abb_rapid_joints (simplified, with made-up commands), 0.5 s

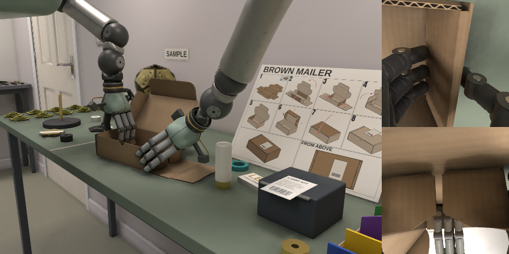R joints 59 63 -116 106 -12 13 -56, 360 -161 36, 5 74 -67, -100 7 0, 126, tips 0 -82 141, 23 74 147, 0 72 145, -23 71 146. L joints 78 14 -117 105 -61 -19 86, 375 35 42, 0 -2 -100, 4 100 -2, 28, tips 0 20 145, 23 -25 146, 0 -25 147, -23 -26 147. Torso joints 873. Base. Camera -326 -729 322, 80 56 -23, 57 -82 0
T_ROB_R: MoveAbsJ [59.2,63.3,-115.9,106.2,-11.7,12.9,-55.8], v10, fine, tool0;
T_ROB_R: g_MoveTo 126.1;
T_ROB_R: Set_thumb [0.0,-82.5,140.6];
T_ROB_R: Set_index [23.0,73.7,146.9];
T_ROB_R: Set_middle [0.0,72.3,144.8];
T_ROB_R: Set_ring [-23.0,70.6,145.8];
T_ROB_L: MoveAbsJ [77.7,14.2,-117.5,104.5,-61.5,-19.2,85.9], v10, fine, tool0;
T_ROB_L: g_MoveTo 27.8;
T_ROB_L: Set_thumb [0.0,20.5,145.2];
T_ROB_L: Set_index [23.0,-25.2,146.4];
T_ROB_L: Set_middle [0.0,-25.0,146.6];
T_ROB_L: Set_ring [-23.0,-25.7,146.9];
Set_torso [872.9];
Set_base [0.0,0.0,0.0];

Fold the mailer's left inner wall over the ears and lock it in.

T_ROB_R: MoveAbsJ [59.1,63.2,-115.9,106.2,-11.7,12.9,-55.9], v10, fine, tool0;
T_ROB_R: g_MoveTo 123.5;
T_ROB_R: Set_thumb [0.0,-78.3,143.0];
T_ROB_R: Set_index [23.0,73.6,147.0];
T_ROB_R: Set_middle [0.0,72.5,144.9];
T_ROB_R: Set_ring [-23.0,67.0,147.0];
T_ROB_L: MoveAbsJ [77.4,-0.9,-119.9,90.2,-73.8,-12.9,91.8], v150, fine, tool0;
T_ROB_L: g_MoveTo 37.3;
T_ROB_L: Set_thumb [0.0,24.8,145.4];
T_ROB_L: Set_index [23.0,-29.8,146.7];
T_ROB_L: Set_middle [0.0,-29.9,146.6];
T_ROB_L: Set_ring [-23.0,-29.8,146.7];
